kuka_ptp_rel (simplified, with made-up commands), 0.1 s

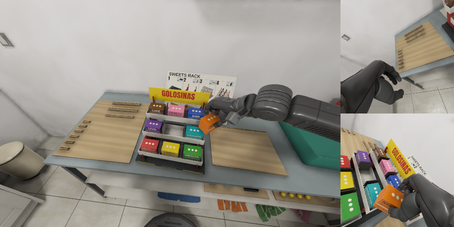R joints 92 57 -86 124 65 -54 39, 454 -127 245, 15 10 -98, 80 57 18, 28, tips 15 17 124, 15 75 125, 6 45 63, -10 42 56, -22 42 51. L joints 108 136 -71 139 93 -84 19, 167 480 291, 0 0 -100, -96 -29 0, 18, tips 13 -29 124, 21 -62 125, 4 -62 125, -10 -40 66, -22 -39 60. Torso joints 313. Base. Camera 86 8 609, 73 7 -68, 9 -100 0

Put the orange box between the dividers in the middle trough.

R: PTP_REL {A1 0.51, A2 -3.98, A3 0.29, A4 0.37, A5 -3.23, A6 -5.44, A7 7.33}
R: GRIP(12.9)
